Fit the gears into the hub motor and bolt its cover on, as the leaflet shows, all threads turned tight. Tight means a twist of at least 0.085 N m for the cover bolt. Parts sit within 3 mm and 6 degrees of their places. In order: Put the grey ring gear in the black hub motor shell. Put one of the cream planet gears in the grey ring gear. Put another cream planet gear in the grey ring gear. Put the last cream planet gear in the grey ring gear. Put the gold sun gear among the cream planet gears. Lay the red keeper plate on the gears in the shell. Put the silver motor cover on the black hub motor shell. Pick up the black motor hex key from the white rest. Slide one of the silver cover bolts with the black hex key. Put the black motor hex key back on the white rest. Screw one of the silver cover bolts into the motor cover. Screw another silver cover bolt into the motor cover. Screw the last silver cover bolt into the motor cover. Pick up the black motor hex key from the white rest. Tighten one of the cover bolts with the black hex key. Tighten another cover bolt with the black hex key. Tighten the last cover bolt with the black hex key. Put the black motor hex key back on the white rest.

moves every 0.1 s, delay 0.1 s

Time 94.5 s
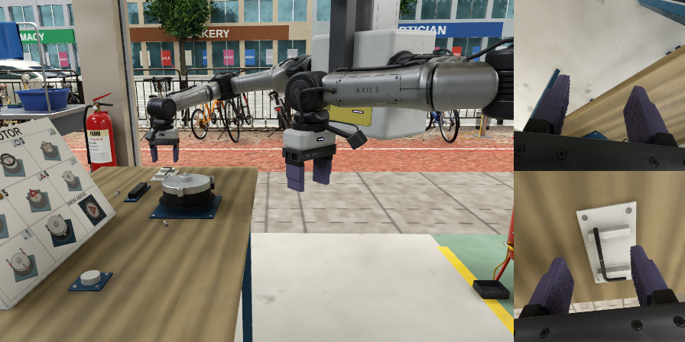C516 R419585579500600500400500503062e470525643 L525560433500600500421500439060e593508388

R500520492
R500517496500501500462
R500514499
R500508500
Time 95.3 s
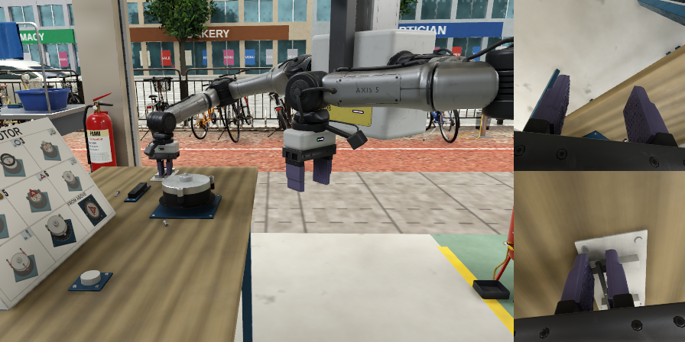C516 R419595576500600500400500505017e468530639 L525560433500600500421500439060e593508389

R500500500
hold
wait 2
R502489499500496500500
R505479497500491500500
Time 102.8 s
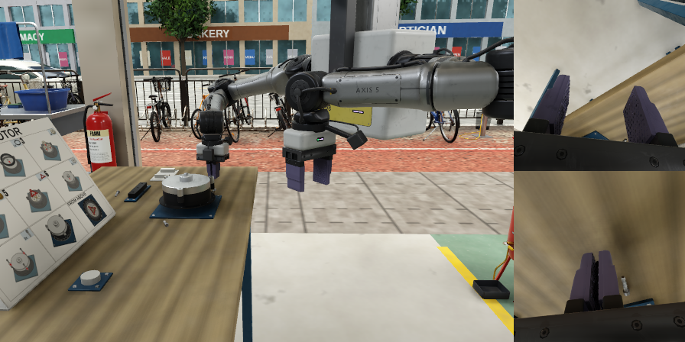C516 R463593558500600500596500472004e467531638 L525560433500600500421500439060e593508389

R504491503500533500500
R504493502500531499500
R503496501500523500500
R501498501500514500500
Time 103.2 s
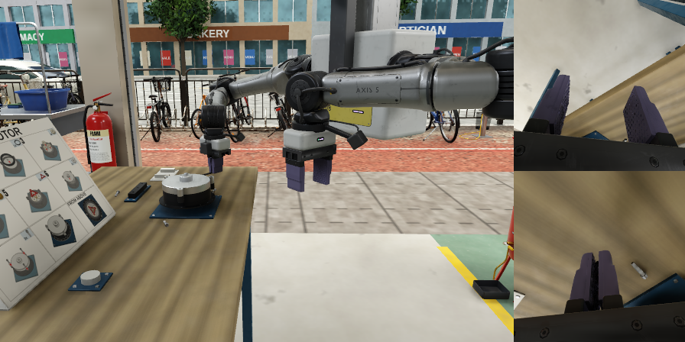C516 R465588559500600500570500429004e468529640 L525560433500600500421500439060e593508389

R501499500500507500500
R500499500
hold
hold
R498500501500503500500
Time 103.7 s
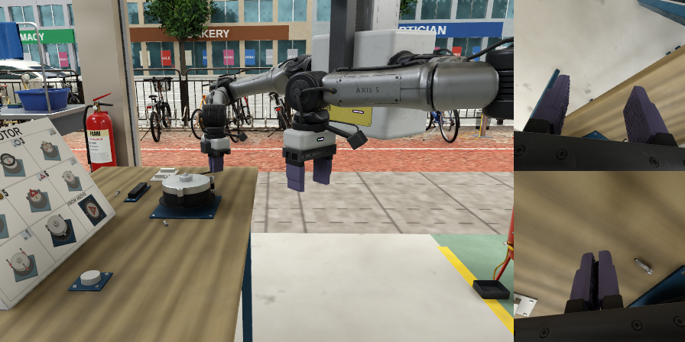C516 R465588559500600500563500423004e468529640 L525560433500600500421500439060e593508389

R495500502500507500500
R489500504500514500500e501495503
R484500506500522500500e501493502
R480500507500529500500
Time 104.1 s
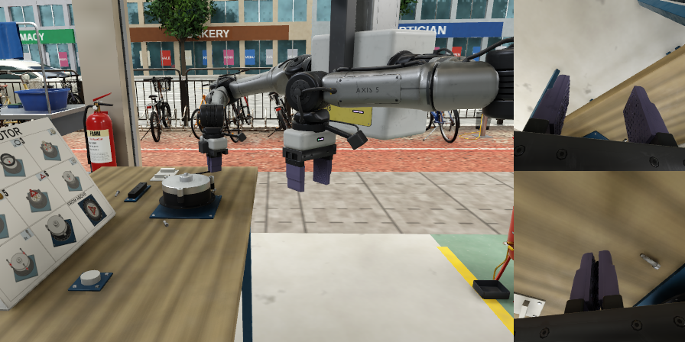C516 R463588560500600500554500416004e468528641 L525560433500600500421500439060e593508389

R477501509500533500500
R476501509500534500500
R476501509500534501500
R475500509500535501500
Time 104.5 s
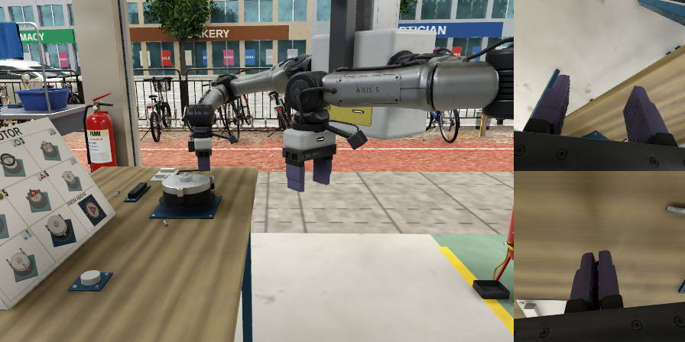C516 R454588564500600500510500401004e469527642 L525560433500600500421500439060e593508388

R476500509500535500500
R476500509500534500500
R476501509500534501500
R476501509500535501500
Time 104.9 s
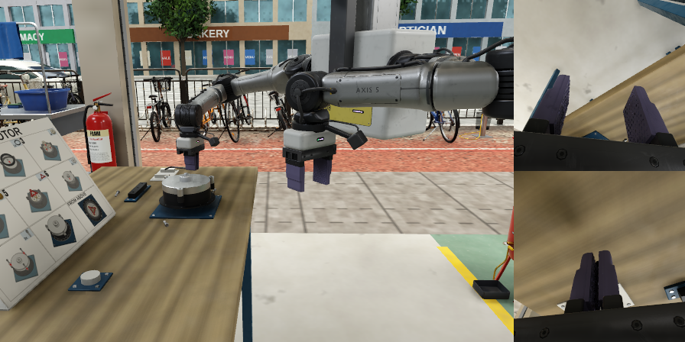C516 R443588568500600500458500409004e470526643 L525560433500600500421500439060e593508389

R475500509500535500500
R475500509500535500500
R476500509500534500500
R476501509500534500500
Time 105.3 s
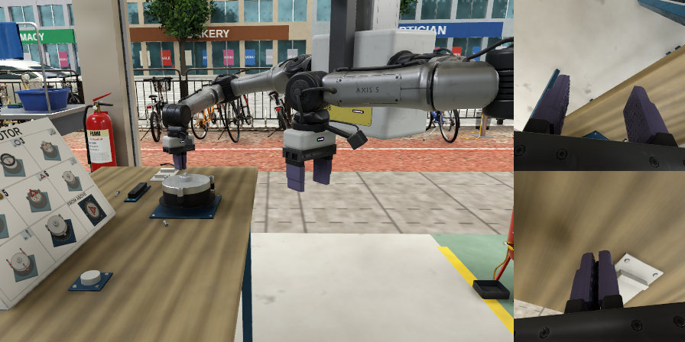C516 R432588571500600500418500443004e470527642 L525560433500600500421500439060e593508389

R477501509500534500500e496498496
R479502508500531501500
R481503507500525501500
R489508504500516500500
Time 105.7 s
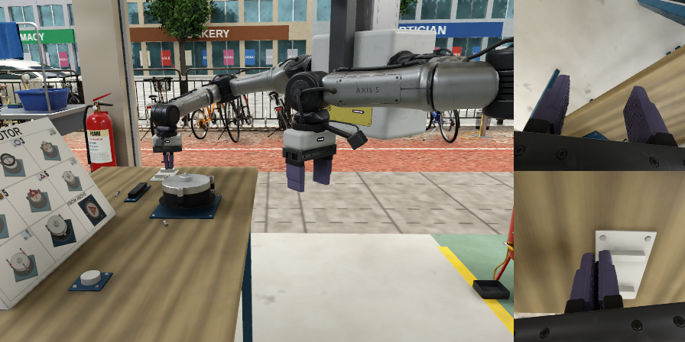C516 R422589575500600500401500489004e468527641 L525560433500600500421500439060e593508389

R495511502500508500500
R499512500
R500512500
R500508500
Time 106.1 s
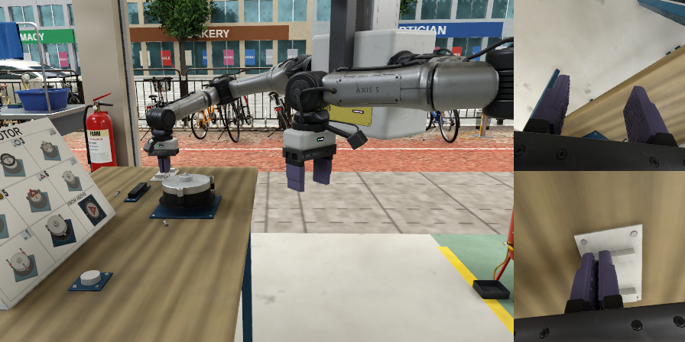C516 R419593576500600500400500505004e468528639 L525560433500600500421500439060e593508389

hold
hold
R500500500500500500516
hold
hold
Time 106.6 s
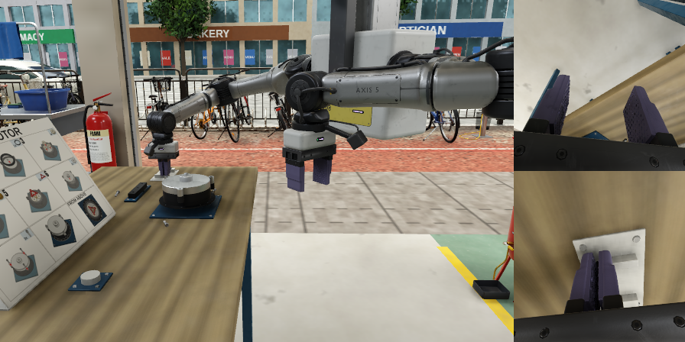C516 R419595577500600500400500505004e468529639 L525560433500600500421500439060e593508389

hold
hold
hold
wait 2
R499487499500500500520
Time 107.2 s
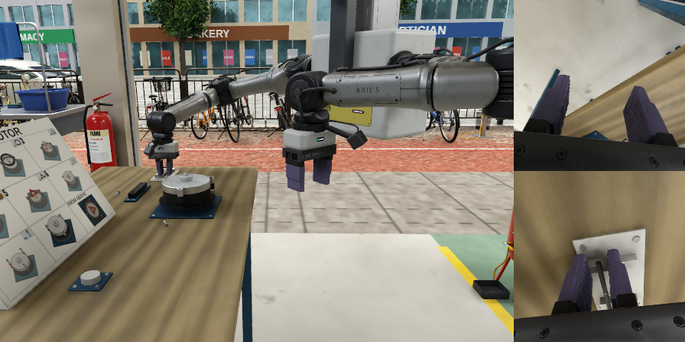C516 R419595577500600500400500505020e468529639 L525560433500600500421500439060e593508389

R497475494
R486478476500499500500
R474489457500497500500
R468494446500496500500
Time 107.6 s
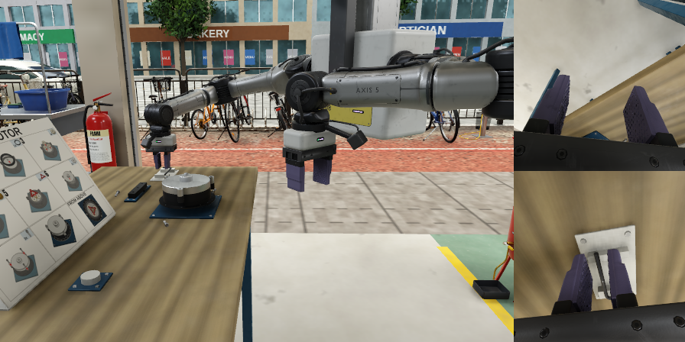C516 R416588573500600500400500504021e465529636 L525560433500600500421500439060e593508388

R468495445500497500500
R469496447500497500500e476507442
R468497448500497501500e479503440
R470497450500497501500e483500441
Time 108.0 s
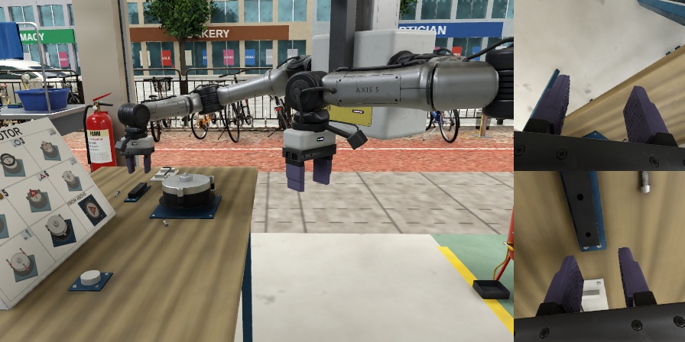C516 R403585549501600500400501499040e454535613 L525560433500600500421500439060e593508389

R475497457500497501500
R483498471
R490499484
R495500494
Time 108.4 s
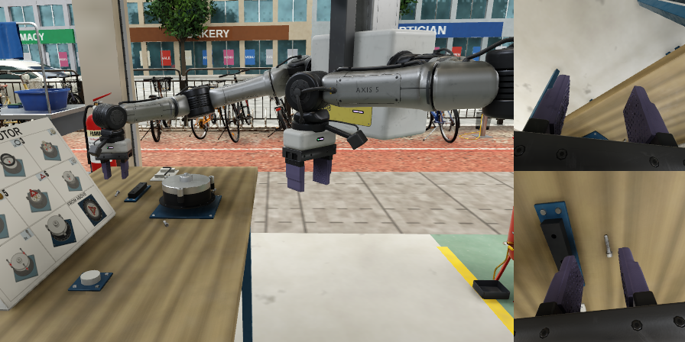C516 R392584531500600500400500495040e448535590 L525560432500600500421500439060e593508389

hold
hold
hold
hold
R499512503500499500484
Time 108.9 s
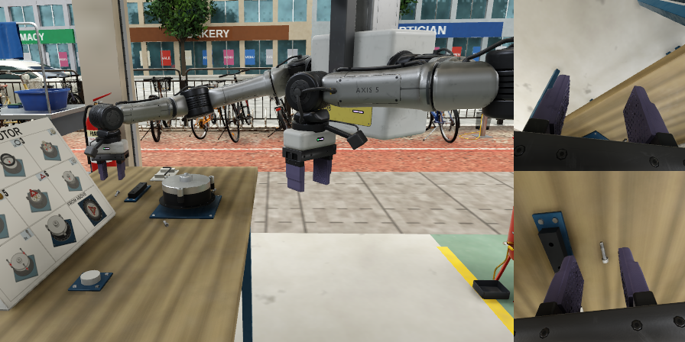C516 R391584529500600500400500496040e448534588 L525560433500600500421500439060e593508388

R499524506
R500528506
R500524505
R499520502500499500500
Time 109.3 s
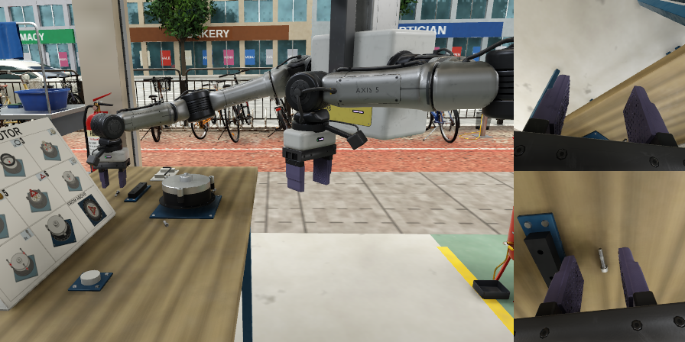C516 R391591531500600500400500495040e449538588 L525560433500600500421500439060e593508388

R499517501
R500509500
hold
hold
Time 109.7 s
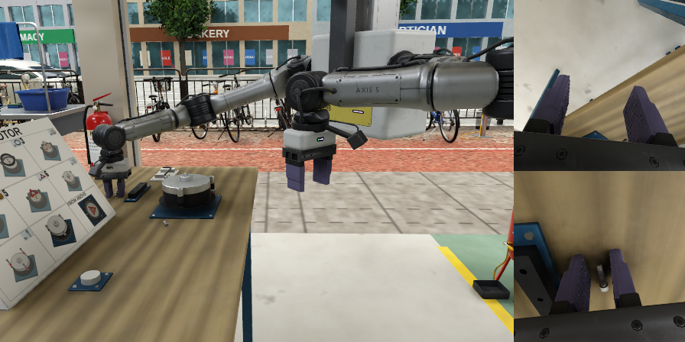C516 R390599532500600500400500494024e450541587 L525560433500600500421500439060e593508389

R500500500500500500476
R500500500
hold
hold
hold
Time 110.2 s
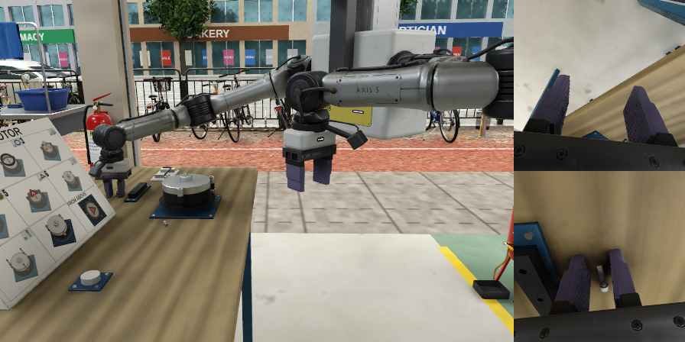C516 R391599532500600500400500494024e450541587 L525560433500600500421500439060e593508389

hold
hold
hold
hold
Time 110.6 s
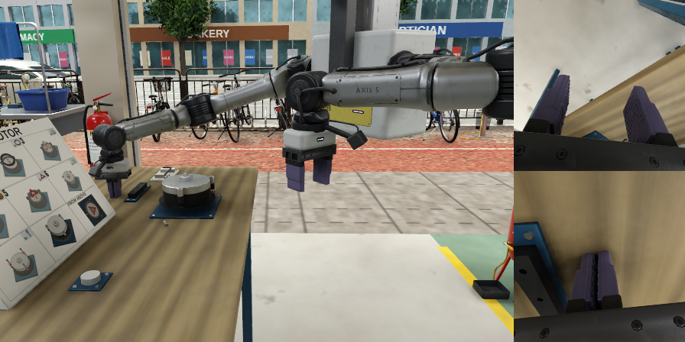C516 R390599532500600500400500494003e450541587 L525560433500600500421500439060e593508389

hold
R502487499501497500500
R505475496502493500500
R512470491505482501500
R519473486509472502500e496484500
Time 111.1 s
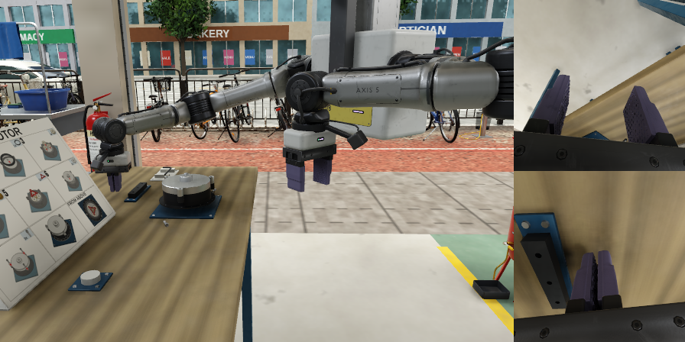C516 R392592531499600502401500485003e449539588 L525560433500600500421500439060e593508389

R523479483510467503500e496486498
R523486482509466504500e497490498
R523489483509465505500
R522489483508466507500
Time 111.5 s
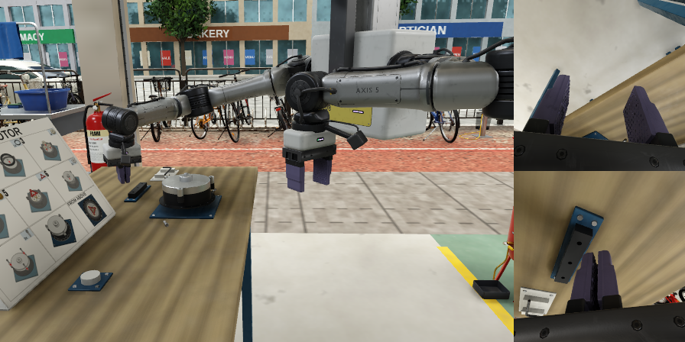C516 R402584524489598514420500440003e448534588 L525560433500600500421500439060e593508389

R522489481506465508500
R521489480505465508500 L499500500500500500464
R521489480505466509500 L494499503501501500500
R521489480503466509500e499492504 L486497507503502501500
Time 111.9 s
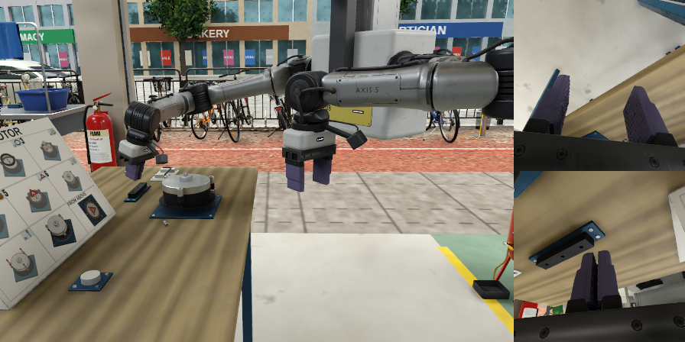C516 R411579515470595512462500408003e447531588 L524560433500600500421500439060e593508389

R522488479502466509500e499491506 L474494513506504502500
R522488479501466510500e499492505 L462492518508505502500
R522489478499466510500e500495508 L453490523510507502500
R522488478497466510500e500495509 L449489525512508502500
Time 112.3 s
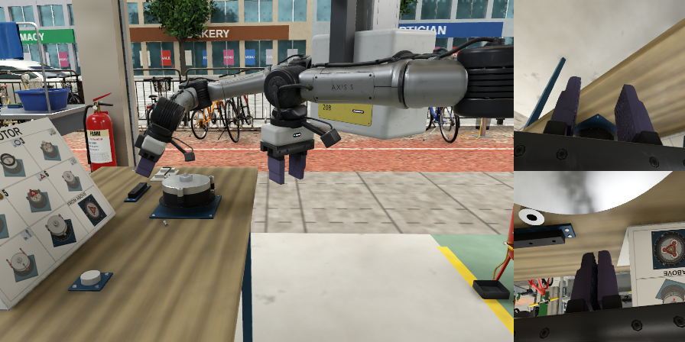C516 R421574506454588494513500401003e447528590 L511557439498599510417504444035e583508390

R523488478496466509500e500495510 L448489526512508502500
R524489478495466509500 L447488526512507502500
R525488477494465508500 L447488526512507502500
R526488477493465507500 L447489526512507501500
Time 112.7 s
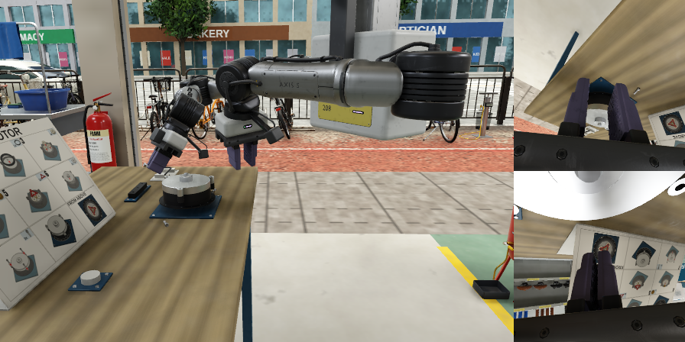C516 R431569496452580464561500420003e447526594 L488552450498596528411511456024e563509396

R526488478492466506500 L448488526512508501500e454504528
R526488478491466505500 L448488526512508501500e455502532
R525489480491469504500 L448488525511507500500
R522491483492473503500 L450490525511507500500
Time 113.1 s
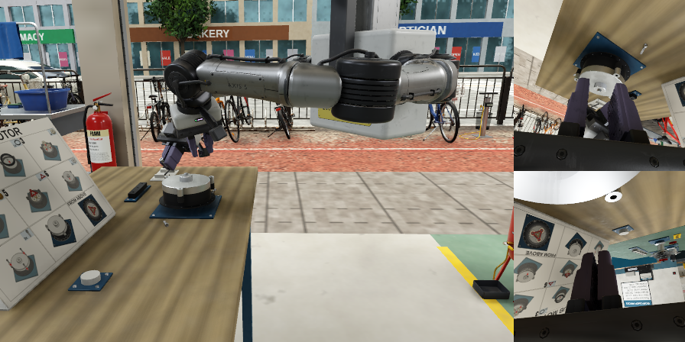C516 R443563487472571435592500461003e448525598 L466547461502589545406518469024e543511409

R514493489494482501500e499492502 L458496526510506500500
R507496494497490500500e499493500 L468505525508505500500
R505499497499494500500 L482512520504503500500
R504499497499496500500 L493515515501501500500
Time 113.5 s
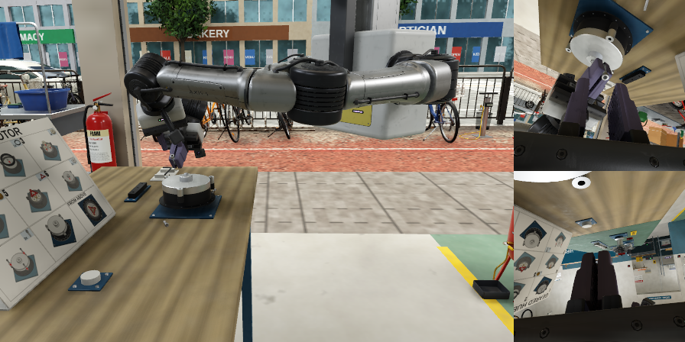C516 R449561482488565425599500484003e447523598 L449546472507582556404522480024e526514426

R503499498499498500500 L499511507500500500500
hold
hold
hold
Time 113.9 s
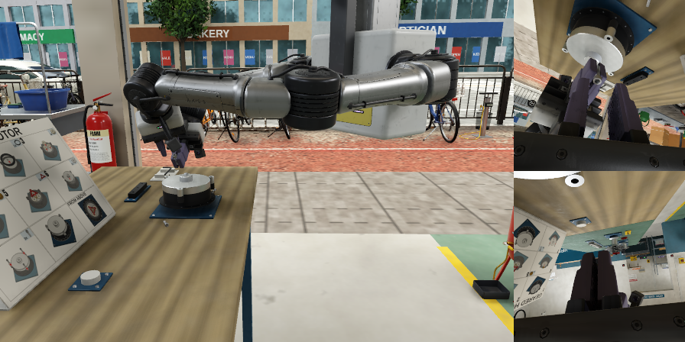C516 R450561482490564424599500487003e447523598 L448550475508582557404522481024e524517430

hold
L502506504
L503512509
L503514509
L502511507
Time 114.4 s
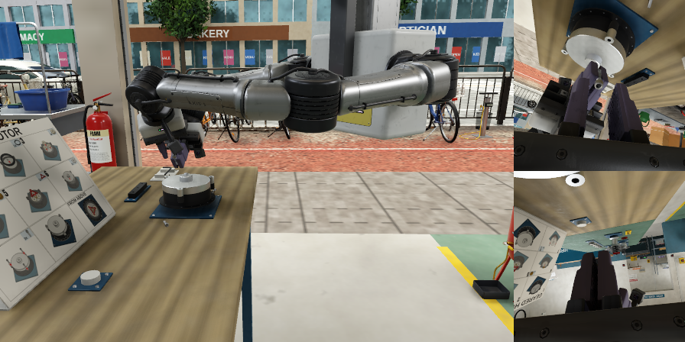C516 R450561482490564424599500487003e447523598 L449552477507582557404522481024e524518430

L501506504
hold
hold
L500500500500500500476
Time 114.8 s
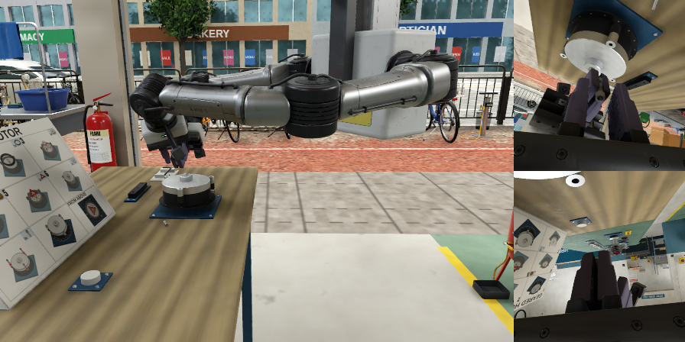C516 R450561482490564424599500487003e447523598 L449555479507582557404522481024e524520430

hold
hold
hold
hold
hold
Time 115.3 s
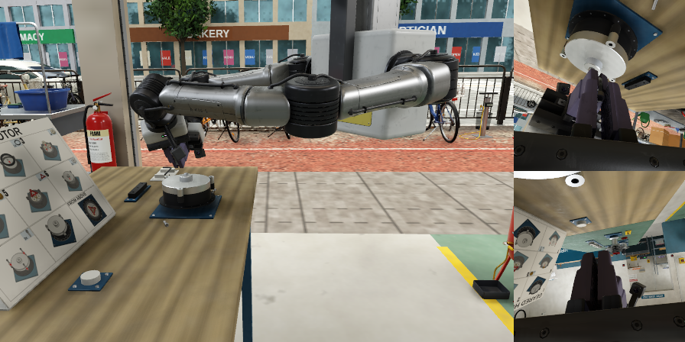C516 R450561482490564424599500487003e447523598 L449555479507582557404522481009e524520430

hold
hold
R499500500500500500517
hold
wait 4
